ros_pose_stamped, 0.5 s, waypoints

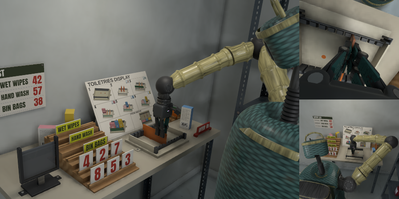R 632 -148 70, -1 0 -100, -8 100 0, 3. Base. Camera -192 776 659, 66 -67 -33, -69 -72 7
pose: {position: {x: 0.6315, y: -0.1476, z: 0.0703}, orientation: {x: 0.038, y: -0.999, z: -0.002, w: 0.003}}
gripper: {position: 0.0031}
base: {forward: 0.0000, left: 0.0000, turn_left: 0.000}

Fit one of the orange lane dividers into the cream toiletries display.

pose: {position: {x: 0.6315, y: -0.1478, z: 0.0668}, orientation: {x: 0.038, y: -0.999, z: -0.003, w: 0.003}}
gripper: {position: 0.0000}
base: {forward: 0.0002, left: 0.0000, turn_left: 0.000}
